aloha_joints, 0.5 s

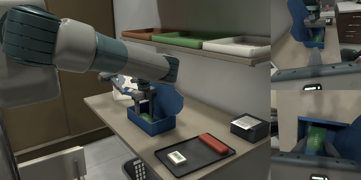R joints 69 -7 -101 67 74 -75 -15, 565 154 22, 0 0 -100, 100 5 0, 74. L joints 55 75 -88 100 144 -35 -94, 524 331 126, 26 -78 -57, -95 -31 0, 0. Torso joints 909. Base. Camera 41 -753 581, 43 83 -35, 88 -48 -5
[0.960, 1.307, -1.543, 1.754, 2.515, -0.618, -1.640, 0.00, 1.211, -0.117, -1.759, 1.169, 1.288, -1.304, -0.260, 0.58, 0.909, 0.000, 0.000, 0.000]

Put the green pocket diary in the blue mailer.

[0.959, 1.307, -1.543, 1.753, 2.515, -0.618, -1.641, 0.00, 1.208, -0.120, -1.761, 1.162, 1.286, -1.301, -0.263, 0.67, 0.909, 0.000, 0.000, 0.000]
